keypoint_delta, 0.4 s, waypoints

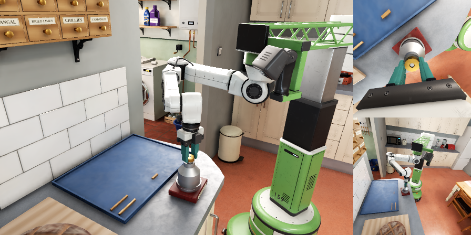R 57 527 831, 0 100 0, 79 0 61, 36. Base. Camera 689, 0 40 92, 100 -1 0

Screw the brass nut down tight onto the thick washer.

R500499500491501492509501507 B500500500
